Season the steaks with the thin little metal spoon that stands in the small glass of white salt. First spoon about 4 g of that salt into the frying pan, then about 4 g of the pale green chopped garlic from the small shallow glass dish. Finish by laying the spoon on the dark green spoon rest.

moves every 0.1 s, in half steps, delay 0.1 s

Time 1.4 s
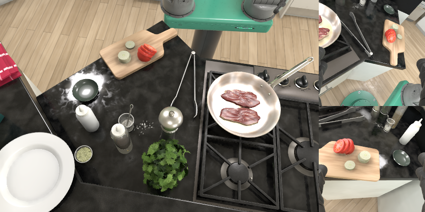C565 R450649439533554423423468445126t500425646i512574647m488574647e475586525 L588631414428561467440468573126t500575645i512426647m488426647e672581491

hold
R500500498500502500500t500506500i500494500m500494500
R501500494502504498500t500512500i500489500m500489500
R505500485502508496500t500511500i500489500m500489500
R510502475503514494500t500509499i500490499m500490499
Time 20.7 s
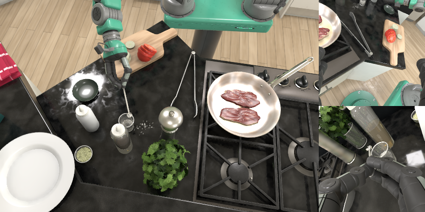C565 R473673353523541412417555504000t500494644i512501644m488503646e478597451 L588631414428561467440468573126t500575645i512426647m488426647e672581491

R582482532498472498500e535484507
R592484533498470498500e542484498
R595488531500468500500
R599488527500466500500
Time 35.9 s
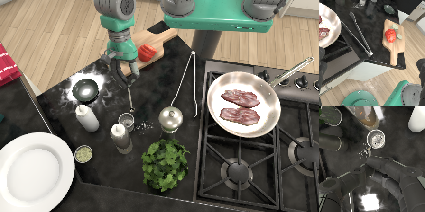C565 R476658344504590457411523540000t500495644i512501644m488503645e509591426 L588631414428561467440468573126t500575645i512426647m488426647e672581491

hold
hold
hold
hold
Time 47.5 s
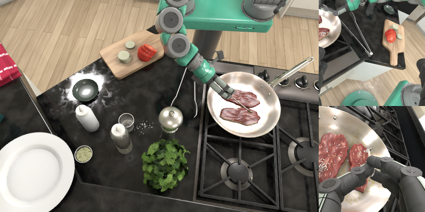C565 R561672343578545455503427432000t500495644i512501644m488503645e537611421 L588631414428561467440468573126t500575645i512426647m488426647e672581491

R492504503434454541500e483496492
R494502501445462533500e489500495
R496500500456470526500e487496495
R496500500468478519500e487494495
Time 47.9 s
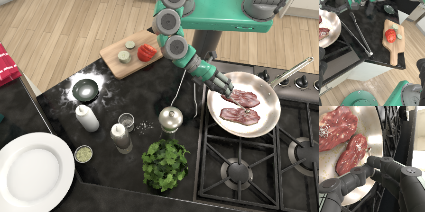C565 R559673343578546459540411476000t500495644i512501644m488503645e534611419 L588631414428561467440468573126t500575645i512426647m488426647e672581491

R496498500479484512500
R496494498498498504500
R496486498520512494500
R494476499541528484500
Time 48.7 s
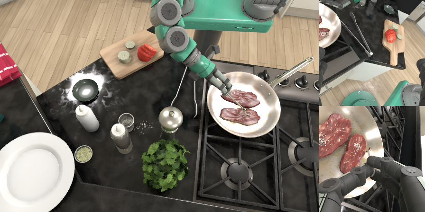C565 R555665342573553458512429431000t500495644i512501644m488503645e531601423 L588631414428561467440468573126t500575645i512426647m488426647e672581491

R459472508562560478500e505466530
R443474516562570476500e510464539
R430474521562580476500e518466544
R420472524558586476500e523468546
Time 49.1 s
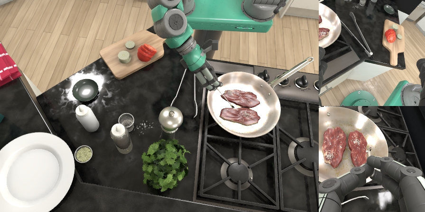C565 R543659345560563450461469413000t500495644i512501644m488503645e533594431 L588631414428561467440468573126t500575645i512426647m488426647e672581491

R414476524554588477500e520472542
R410480523548586477500e515480531
R409484519540580480500e508486519
R409492511533570485500e496494504
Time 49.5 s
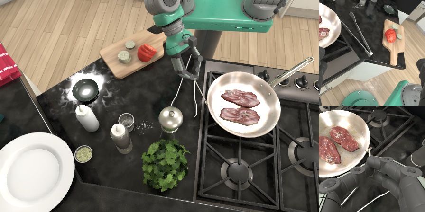C565 R523655350538574444414506449000t500495644i512501644m488503645e535589437 L588631414428561467440468573126t500575645i512426647m488426647e672581491

R410496503529562487500e485498491
R405500495525558488500e474502482
R399506490523558490500e461506476
R396510486521556490500e453510472
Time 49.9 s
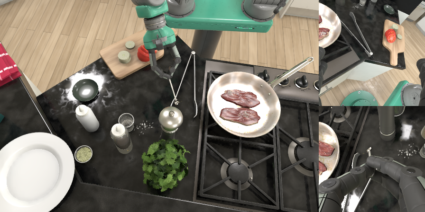C565 R502655349520582447402520494000t500495644i512501644m488503645e529589434 L588631414428560467440468573126t500575645i512426647m488426647e672581491

R400512482517552490500
R408512481515546492500
R418512484512540495500
R438510486508530495500
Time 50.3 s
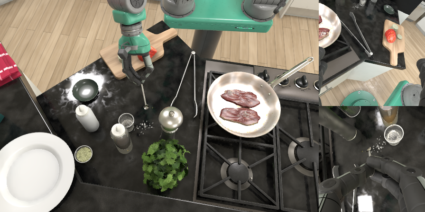C565 R482658346508588452408524530000t500495644i512501644m488503645e517592428 L588631414428560467440468573126t500575645i512426647m488426647e672581491

R459508490506520497500
R477502494502512500500
hold
hold
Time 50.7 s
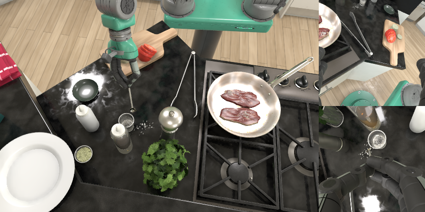C565 R476659344504589454412525539000t500495644i512501644m488503645e512593426 L588631414428561467440468573126t500575645i512426647m488426647e672581491

hold
hold
hold
hold
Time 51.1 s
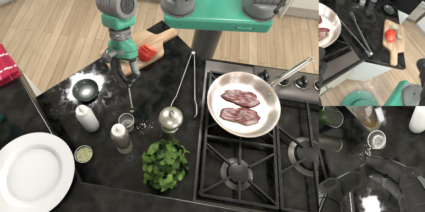C565 R476659344504589454411525539000t500495644i512501644m488503645e512593426 L588631414428561467440468573126t500575645i512426647m488426647e672581491

hold
hold
hold
hold
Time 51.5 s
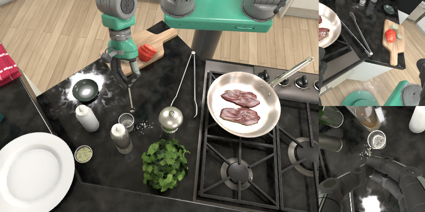C565 R476659344504589454411525539000t500495644i512501644m488503645e512593426 L588631414428561467440468573126t500575645i512426647m488426647e672581491

hold
hold
hold
hold
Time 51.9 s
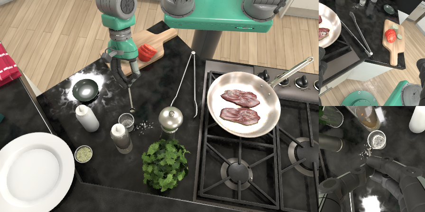C565 R476659344504589454411525539000t500495644i512501644m488503645e512593426 L588631414428561467440468573126t500575645i512426647m488426647e672581491

hold
hold
Rt500511494m500491496
hold
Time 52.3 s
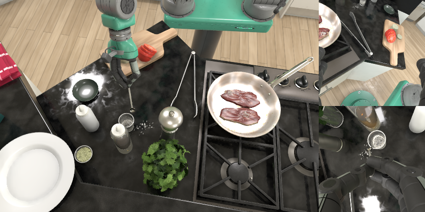C565 R476659344504589454411525539000t500495644i512501644m488503645e512593426 L588631414428561467440468573126t500575645i512426647m488426647e672581491

hold
hold
hold
hold
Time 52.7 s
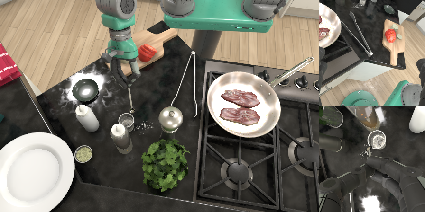C565 R476659344504589454411525539000t500495644i512501644m488504646e512593426 L588631414428561467440468573126t500575645i512426647m488426647e672581491

hold
hold
hold
hold
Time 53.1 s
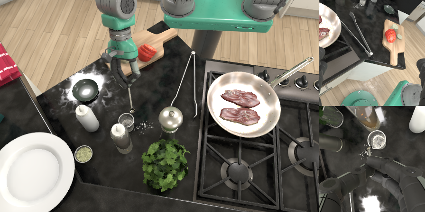C565 R476659344504589454411525539000t500495644i512501644m488504646e512593426 L588631414428561467440468573126t500575645i512426647m488426647e672581491

hold
hold
hold
Rm500489495
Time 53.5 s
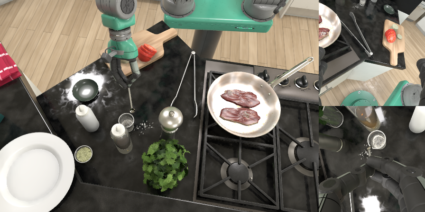C565 R476659344504589454411525539000t500495644i512501644m488504646e512593426 L588631414428561467440468573126t500575645i512426647m488426647e672581491

hold
hold
hold
hold
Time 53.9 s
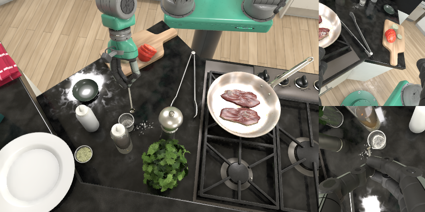C565 R476659344504589454411525539000t500495644i512501644m488504646e512593426 L588631414428561467440468573126t500575645i512426647m488426647e672581491

hold
hold
hold
hold
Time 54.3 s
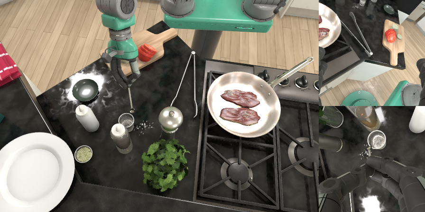C565 R476659344504589454411525539000t500495644i512501644m488504646e512593426 L588631414428561467440468573126t500575645i512426647m488426647e672581491

hold
hold
hold
hold
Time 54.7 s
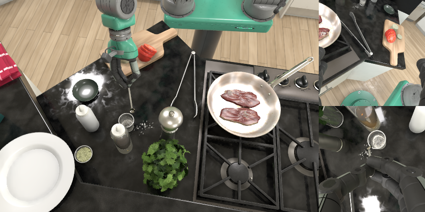C565 R476659344504589454411525539000t500495644i512501644m488504646e512593426 L588631414428561467440468573126t500575645i512426647m488426647e672581491

hold
hold
hold
hold
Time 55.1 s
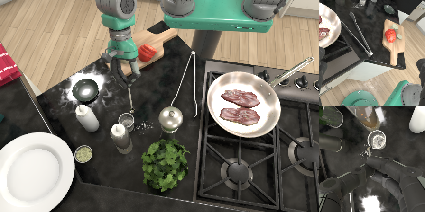C565 R476659344504589454411525539000t500495644i512501644m488504646e512593426 L588631414428561467440468573126t500575645i512426647m488426647e672581491

hold
hold
hold
hold
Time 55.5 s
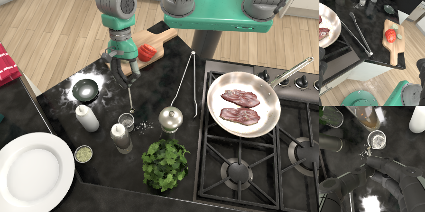C565 R476659344504589454411525539000t500495644i512501644m488504646e512593426 L588631414428561467440468573126t500575645i512426647m488426647e672581491

hold
hold
R498502498502500500500
R487502489504500500500
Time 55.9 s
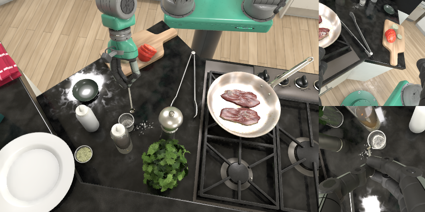C565 R476659344504589454411524539000t500495644i512501644m488504646e512593426 L588631414428561467440468573126t500575645i512426647m488426647e672581491

R478504476506500499500
R475508468508498501500
R475514468510498501500
R485522473512500503500
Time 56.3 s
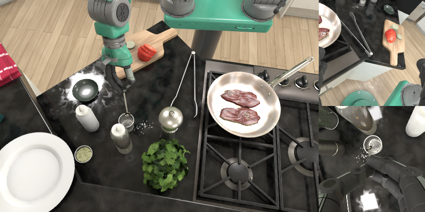C565 R470661338503592462411520541000t500495644i512501644m488504646e498596422 L588631414428560467440468573126t500575645i512426647m488426647e672581491

R496532478514500503500
R502544482516500502500
R502550484514500503500
R503550488508500503500
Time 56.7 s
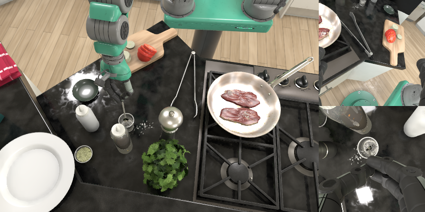C565 R471669335501596471411514543000t500495644i512501644m488504646e487605415 L588631414428560467440468573126t500575645i512426647m488426647e672581491

R501546494
R502536498
R502526498496500498500t500510495m500489494
R502516498488500497500
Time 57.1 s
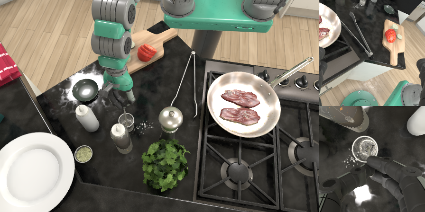C565 R471678334501596472411514543000t500495644i512501644m488504646e489608414 L588631414428561467440468573126t500575645i512426647m488426647e672581491

R502512502483500496500
R499514510480500496500
R497510514477500494500
R494500517476502496500
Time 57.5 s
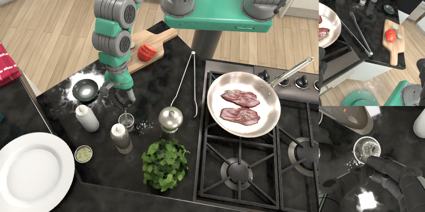C565 R471680335505591458411523540000t500495644i512501644m488503645e501607417 L588631414428561467439468573126t500575645i512426647m488426647e672581491

R494494521474500497500
R494488523472500497500e539492524
R496494524471500495500
R496498522469500495500
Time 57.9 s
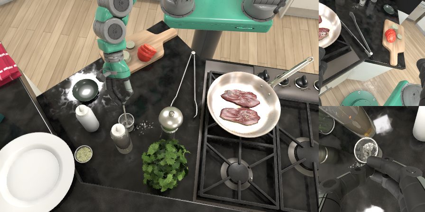C565 R469678339508580440412534534000t500495644i512501644m488503645e509605422 L588631414428561467440468573126t500575645i512426647m488426647e672581491

R496506524467500493500
R497510526463500492500
R497516528461500492500e472508527
R497516528459500490500e464522524
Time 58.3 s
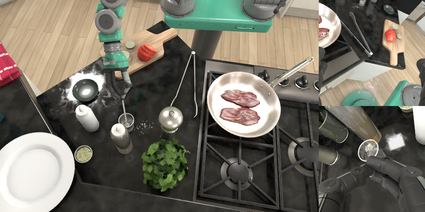C565 R468680346512556418416549521000t500495644i512501644m488503645e506604429 L588631414428560467440467573126t500575645i512426647m488426647e672581491

R495504527457500490500e458528520
R493492527457500492500e458528518
R500478520469498495500e475516516
R508472515486494497500
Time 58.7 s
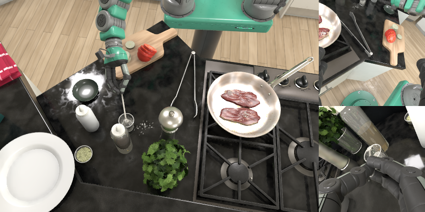C565 R468677350515533407418557507000t500495644i512501644m488503645e499609433 L588631414428560467440467573126t500575645i512426647m488426647e672581491

R526472516496490500500
R548476519498486500500
R571480523500480500500e537490510
R583482524502476500500e543494508
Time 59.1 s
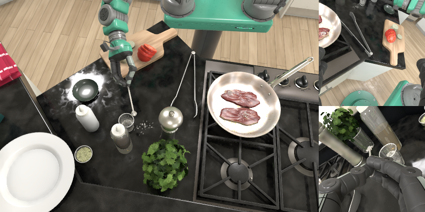C565 R480672355525532409418557498000t500495644i512501644m488503645e504607436 L588631414428561467440468573126t500575645i512426647m488426647e672581491

R595482523500472500500e547494507
R605484522500470500500e547496505
R608488520500468498500e535490507
R606492514500468498500e521482508
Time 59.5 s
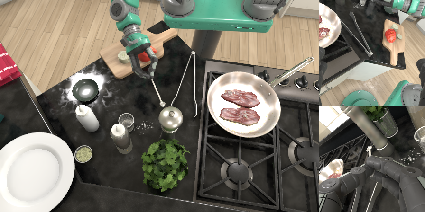C565 R502669360543531415420557481000t500495644i512501644m488503645e514605438 L588631414428561467440468573126t500575645i512426647m488426647e672581491

R599496510502470500500e518486502
R595498507502472500500e510482503
R595500501502472500500e512486497
R598506496502470502500e525498486
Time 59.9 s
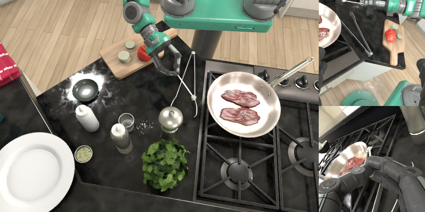C565 R521668361557532425425557467000t500495644i512501644m488503645e517601439 L588631414428561467440468573126t500575645i512426647m488426647e672581491

R604510494502470504500e540506478
R608512491504470504500e546508475
R607512490504470504500e548510473
R604514490504472504500e548512473
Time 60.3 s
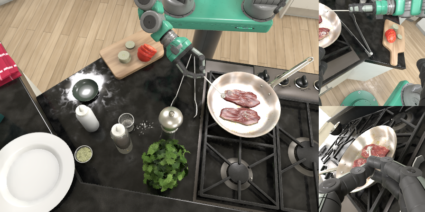C565 R547671359573536442433556451000t500495644i512501644m488503645e527603434 L588631414428561467439468573126t500575645i512426647m488426647e672581491

R593514489502476504500e542510476
R579510490502478504500e536508478
R560506492502484504500
R538506494500490504500
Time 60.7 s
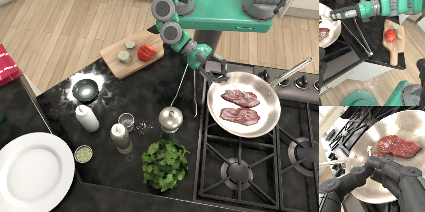C565 R562673358579540453439555443000t500495644i512501644m488503645e535605429 L588631414428561467439468573126t500575645i512426647m488426647e672581491

R518504498
R506502499500498500500
hold
hold
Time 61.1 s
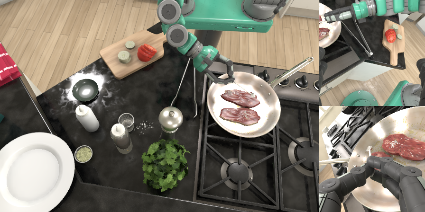C565 R564674357580540454440555442000t500495644i512501644m488503645e536605429 L588631414428561467440468573126t500575645i512426647m488426647e672581491

hold
hold
hold
hold
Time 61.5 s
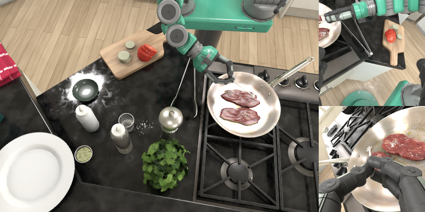C565 R564674357580540454440555442000t500495644i512501644m488503645e536605429 L588631414428561467440468573126t500575645i512426647m488426647e672581491

hold
hold
hold
hold
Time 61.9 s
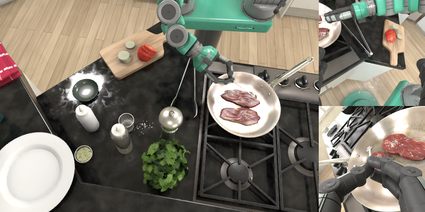C565 R564674357580540454440555442000t500495644i512501644m488503645e536605429 L588631414428561467440468573126t500575645i512426647m488426647e672581491

hold
hold
hold
hold
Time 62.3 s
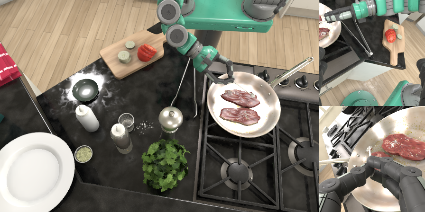C565 R564674357580540454440555442000t500495644i512501644m488503645e536605429 L588631414428561467440468573126t500575645i512426647m488426647e672581491

hold
hold
hold
hold
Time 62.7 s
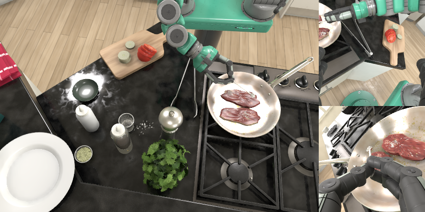C565 R564674357580540454440555442000t500495644i512501644m488503645e536605429 L588631414428561467440468573126t500575645i512426647m488426647e672581491

hold
hold
hold
hold
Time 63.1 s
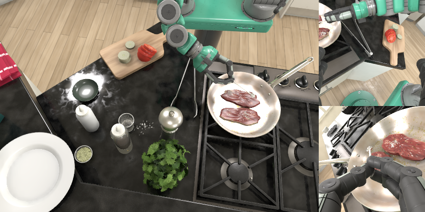C565 R564674357580540454440555442000t500495644i512501644m488503645e536605429 L588631414428561467440468573126t500575645i512426647m488426647e672581491

hold
hold
hold
hold
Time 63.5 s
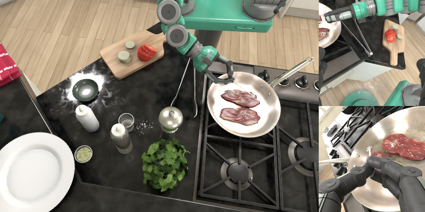C565 R564674357580540454440555442000t500495644i512501644m488503645e536605429 L588631414428561467440468573126t500575645i512426647m488426647e672581491

hold
hold
hold
hold
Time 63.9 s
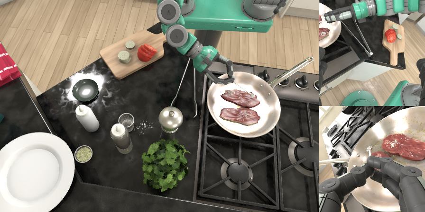C565 R564674357580540454440555442000t500495644i512501644m488503645e536605429 L588631414428561467440468573126t500575645i512426647m488426647e672581491

hold
hold
hold
hold
